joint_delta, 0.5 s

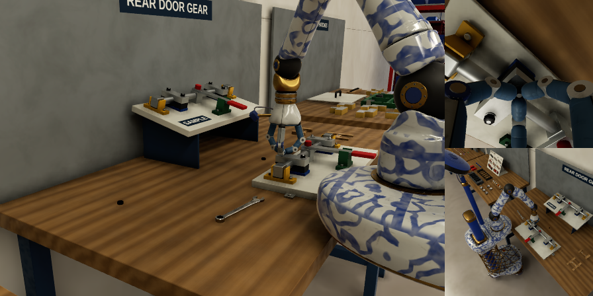R joints 19 29 -10 117 9 34 42, 419 -191 68, 0 -1 -100, 23 -97 1, 8, tips 0 -12 131, 11 6 132, -10 6 132. Torso joints 578. Base. Camera -4 796 376, 52 -81 -26, -84 -54 0

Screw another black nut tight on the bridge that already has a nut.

R463507457497538504637492t500511493i483491486m517489486 B500500500
